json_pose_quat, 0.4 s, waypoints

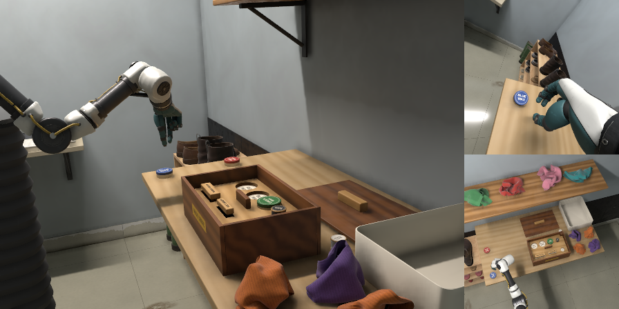R 545 -205 138, 1 1 -100, 58 81 2, 22, tips 15 28 125, 24 66 126, 6 65 126, -10 40 66, -22 39 60. Base. Camera 6 -1516 476, 49 83 -27, 85 -52 -6
{"arm": {"position": [0.545, -0.205, 0.138], "rotation": [0.005, 0.305, 0.952, 0.007], "gripper": 0.022, "thumb": [0.015, 0.028, 0.125], "index": [0.024, 0.066, 0.126], "middle": [0.006, 0.065, 0.126], "ring": [-0.010, 0.040, 0.066], "little": [-0.022, 0.039, 0.060]}, "base": [0.000, 0.000, 0.000]}

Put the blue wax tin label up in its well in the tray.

{"arm": {"position": [0.553, -0.143, 0.138], "rotation": [0.001, 0.235, 0.972, 0.000], "gripper": 0.023, "little": [-0.021, 0.039, 0.059]}}
